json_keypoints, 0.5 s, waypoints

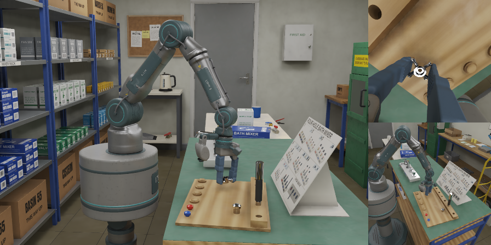R 444 -199 43, -7 -4 -100, -89 -45 8, 39. Base. Camera 395 -1672 528, -6 98 -17, 100 6 0
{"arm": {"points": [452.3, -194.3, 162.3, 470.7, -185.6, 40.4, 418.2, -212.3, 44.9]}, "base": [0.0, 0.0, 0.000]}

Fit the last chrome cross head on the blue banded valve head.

{"arm": {"points": [458.8, -17.3, 251.2, 468.2, -11.7, 129.2, 427.2, -38.8, 134.8]}, "base": [0.1, -0.1, -0.001]}
